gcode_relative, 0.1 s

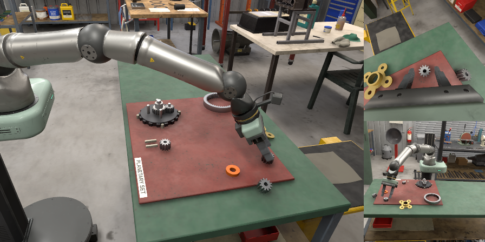R 794 -395 49, 52 -22 -82, -38 -92 0, 52. Camera 401 -926 525, 21 82 -54, 97 -23 4

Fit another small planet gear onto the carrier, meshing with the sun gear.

G91 G1 X0.4 Y-0.9 Z-5.6 A0.1 B-0.4 C0.0 S52.3
